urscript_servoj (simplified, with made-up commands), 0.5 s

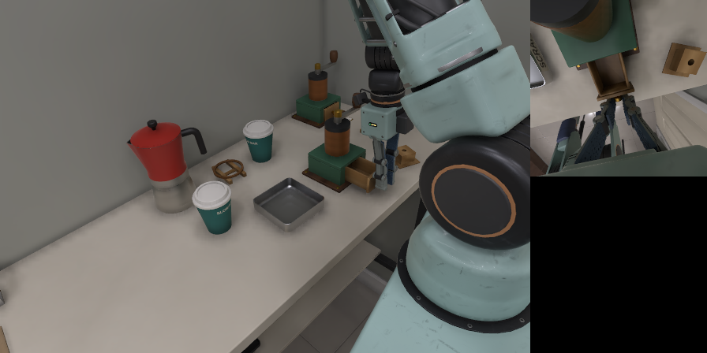R joints 15 37 -45 126 39 36 103, 233 -301 43, -9 2 -100, -19 -98 0, 16. Torso joints 407. Base. Camera 29 334 543, 53 -61 -59, -80 -60 -10
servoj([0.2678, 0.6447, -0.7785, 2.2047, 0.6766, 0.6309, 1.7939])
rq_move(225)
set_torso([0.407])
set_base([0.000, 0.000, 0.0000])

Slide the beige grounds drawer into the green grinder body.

servoj([0.3395, 0.6053, -0.6859, 2.1960, 0.7905, 0.5780, 1.7068])
rq_move(255)
set_base([0.000, 0.000, 0.0001])
